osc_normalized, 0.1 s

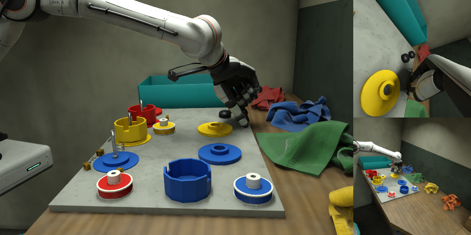R 760 380 835, 43 2 -90, -5 100 0, 6, tips 21 46 177, 22 85 178, 9 62 105, -14 57 94, -30 56 85. Base. Camera 898 -397 1095, -40 87 -30, 92 40 -5

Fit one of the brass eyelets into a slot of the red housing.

[0.001, 0.000, 0.011, 0.000, 0.000, 0.000, 0.94, 0.002, 0.009, 0.000, 0.003, -0.015, -0.002, 0.000, 0.000, 0.000, 0.001, 0.000, -0.007, -0.002, 0.000, -0.007, 0.000, 0.000, 0.000]
